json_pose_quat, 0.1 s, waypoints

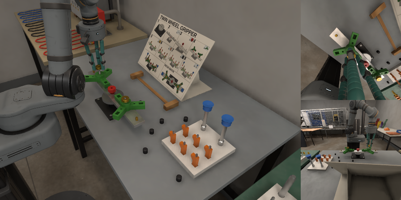R 412 191 1000, 1 0 -100, 100 0 1, 30. Base. Camera 106 -686 1523, 43 65 -63, 83 -56 0
{"arm": {"position": [0.412, 0.191, 1.000], "rotation": [0.003, 0.708, 0.707, 0.003], "gripper": 0.030}, "base": [0.000, 0.000, 0.000]}

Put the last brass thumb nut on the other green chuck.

{"arm": {"position": [0.411, 0.190, 0.999], "gripper": 0.018}}
